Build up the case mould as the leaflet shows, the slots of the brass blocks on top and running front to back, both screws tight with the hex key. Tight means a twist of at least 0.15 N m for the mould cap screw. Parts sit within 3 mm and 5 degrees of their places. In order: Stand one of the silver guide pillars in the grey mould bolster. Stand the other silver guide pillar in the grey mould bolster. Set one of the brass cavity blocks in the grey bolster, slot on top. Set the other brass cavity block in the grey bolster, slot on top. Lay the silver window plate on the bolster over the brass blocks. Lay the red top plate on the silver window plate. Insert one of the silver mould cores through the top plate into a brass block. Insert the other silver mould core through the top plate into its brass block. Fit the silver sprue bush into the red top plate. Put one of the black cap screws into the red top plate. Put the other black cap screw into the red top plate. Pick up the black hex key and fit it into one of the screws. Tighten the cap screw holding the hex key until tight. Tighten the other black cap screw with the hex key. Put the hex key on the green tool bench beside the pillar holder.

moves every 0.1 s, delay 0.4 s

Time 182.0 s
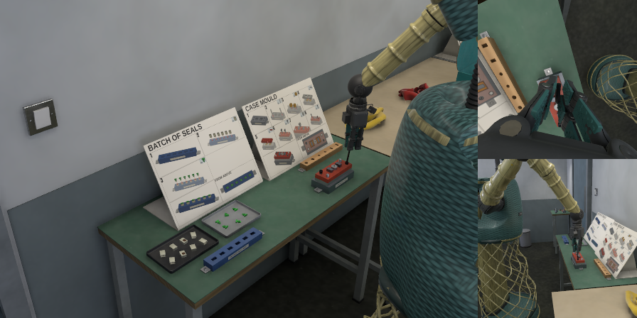C530 R613730669501600500518500402006e686581642

R498500493500552500500
R496500492500557499500e461480483
R495500493499558499500e459482482
R494500494499559500500e458484481
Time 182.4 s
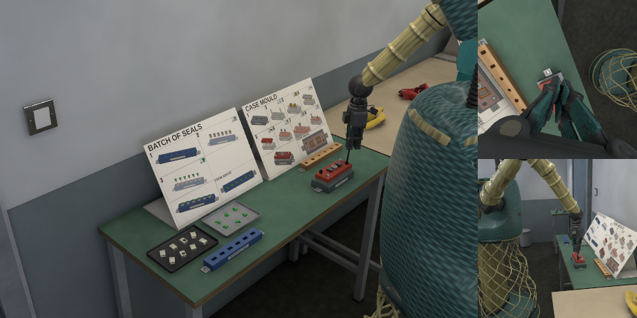C530 R613730668500600500501500400005e685580642

R493500496499559500500
R492500497500559500500
R492500498500559500500
R492500500500559500500
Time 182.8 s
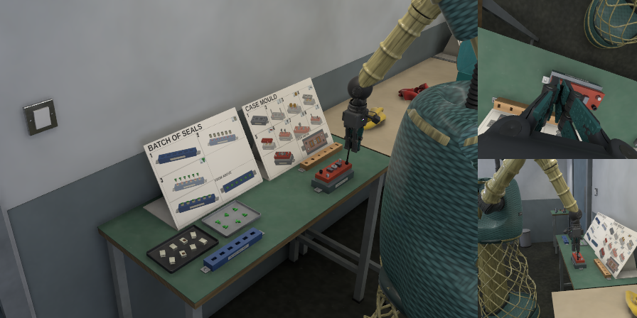C530 R611730666501600500424500435005e668571634

R493500502500558500500e465498483
R493500504500558500500e467500484
R495500505500559500500e467502484
R496501506501559500500e465503482
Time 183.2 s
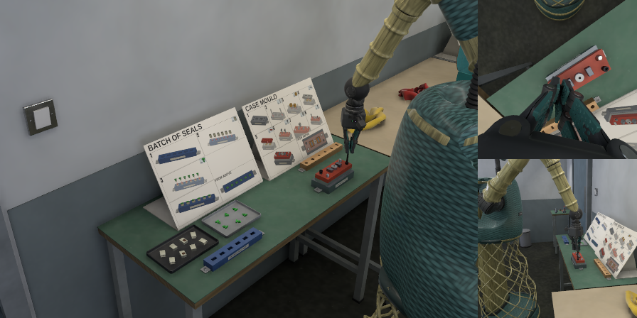C530 R608730665501600500402501519005e649566625

R497501504501545499528e471503485
R499501502501521499500e483502492
hold
R501500500500500500500
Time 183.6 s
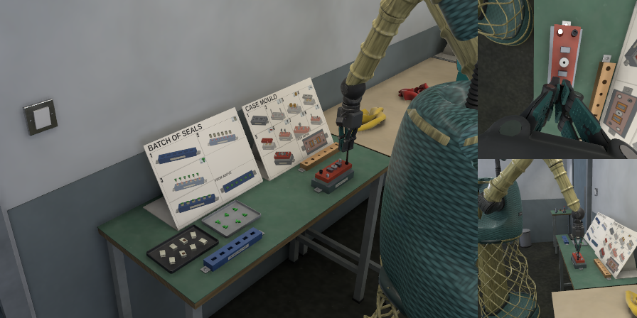C530 R606730667500600499453501588005e635566618

hold
hold
R499499499500486500538
R500499499500463500500
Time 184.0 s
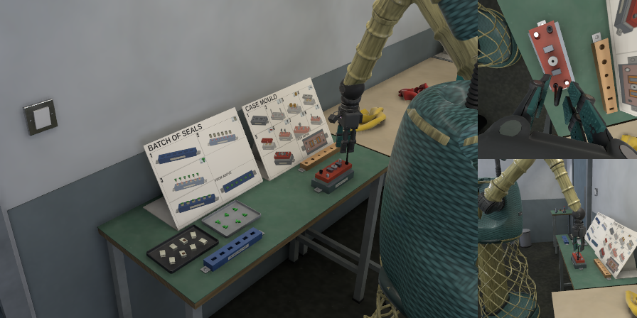C530 R605730668501600500482500598034e627567615

R501500500500447500500
R501500501500441500500
R500500501500441500500e535503520
R499499499500442500500
